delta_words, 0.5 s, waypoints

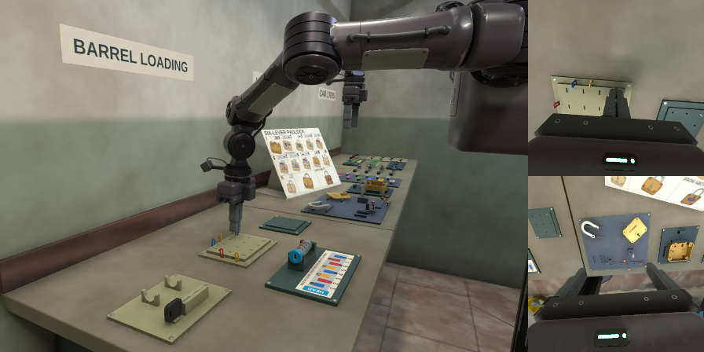R 294 39 1159, 0 100 0, 43 0 90, 110. L -66 289 820, -4 100 1, 44 0 90, 1. Base. Camera 325, 0 19 98, 100 -3 0

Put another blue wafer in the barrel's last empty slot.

R right 0 tipaway 0 L right 1 up 9 close 1
